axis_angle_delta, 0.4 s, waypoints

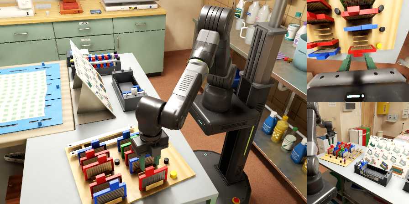R 540 369 967, 0 0 -100, -99 -16 0, 42. Base. Camera 730 931 1630, -27 -78 -57, -95 31 3

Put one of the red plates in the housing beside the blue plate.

position: -0.1 0.1 -2.6
base: 0.0 0.0 0.0
